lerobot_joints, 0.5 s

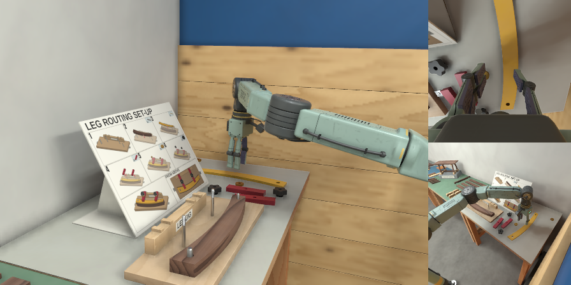R joints 15 100 91 63 -98 -93 -52, 673 -473 66, 3 -1 -100, -44 -90 -1, 56. Torso joints 618. Base. Camera 655 761 424, 8 -97 -23, -100 -9 2
{"j1.pos": 15.2, "j2.pos": 100.4, "j3.pos": 90.9, "j4.pos": 63.1, "j5.pos": -97.8, "j6.pos": -93.2, "j7.pos": -52.0, "grip.pos": 47, "t1.pos": 618.1, "forward.pos": 0.0, "left.pos": 0.0, "turn_left.pos": 0.0}

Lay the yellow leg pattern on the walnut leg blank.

{"j1.pos": 22.1, "j2.pos": 98.4, "j3.pos": 91.4, "j4.pos": 52.4, "j5.pos": -97.4, "j6.pos": -94.2, "j7.pos": -54.3, "grip.pos": 47, "t1.pos": 618.1, "forward.pos": 0.0, "left.pos": 0.0, "turn_left.pos": 0.0}
